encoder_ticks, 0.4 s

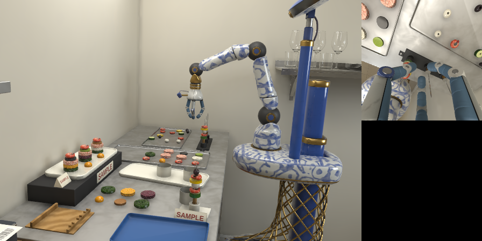R joints -6 9 -9 107 2 64 87, 456 -19 172, 0 1 -100, -3 -100 -1, 27, tips 0 -21 146, 18 11 146, -19 11 146. Torso joints 506. Base. Camera 233 1734 498, 16 -97 -20, -98 -17 4
1985,2155,1941,3261,2071,2781,3040,27,0,-21,146,18,11,146,-19,11,146,506,0,0,2048

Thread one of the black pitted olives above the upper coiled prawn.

2037,2335,1931,3091,2107,2771,2971,24,0,-20,146,16,9,146,-17,9,145,506,0,0,2048
